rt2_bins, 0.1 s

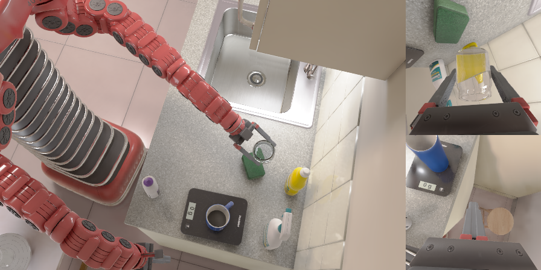R 731 -364 110, 47 18 -87, 36 -93 0, 0. L 897 86 142, 83 -14 -54, 30 92 23, 75. Camera 843 -365 1355, -13 33 -94, 92 39 1

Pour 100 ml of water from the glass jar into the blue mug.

0 128 128 128 128 128 128 255 127 110 132 136 127 115 47
